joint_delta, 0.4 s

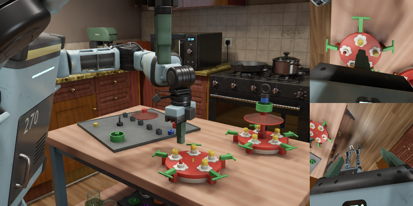R joints 140 45 -89 91 118 -115 52, 423 -265 424, 0 0 -100, 0 -100 0, 110. L joints 107 31 -99 93 92 -82 23, 498 145 102, 0 0 -100, 63 78 0, 0. Torso joints 490. Base. Camera 399 -795 473, 2 97 -25, 100 -2 -2

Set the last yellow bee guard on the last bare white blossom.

L510674477686478511453500 B500500500
